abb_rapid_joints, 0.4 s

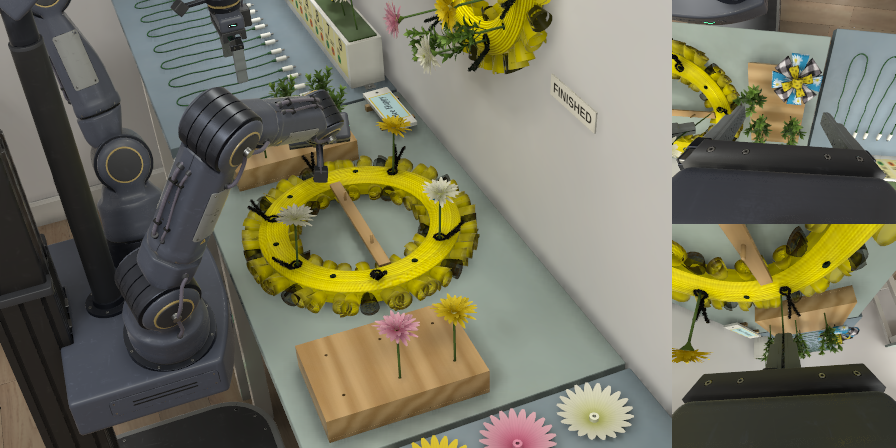R joints -12 25 19 108 22 30 -69, 422 84 148, 15 72 -68, -98 21 1, 1. L joints 2 -8 5 99 -19 90 2, 326 302 234, 0 0 -100, 0 100 0, 110. Torso joints 455. Base. Camera 59 -1425 1136, 19 77 -61, 94 -31 -10
T_ROB_R: MoveAbsJ [-12.2,24.8,19.2,107.9,21.9,29.7,-68.6], vmax, fine, tool0;
T_ROB_R: g_MoveTo 1.5;
T_ROB_L: MoveAbsJ [2.4,-8.1,4.6,99.4,-19.5,89.5,2.5], vmax, fine, tool0;
T_ROB_L: g_MoveTo 110.0;
Set_torso [455.0];
Set_base [0.0,0.0,0.0];

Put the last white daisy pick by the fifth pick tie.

T_ROB_R: MoveAbsJ [-12.7,27.7,20.4,107.0,21.7,28.6,-69.9], vmax, fine, tool0;
T_ROB_R: g_MoveTo 0.4;
T_ROB_L: MoveAbsJ [2.4,-8.1,4.5,99.4,-19.4,89.6,2.4], vmax, fine, tool0;
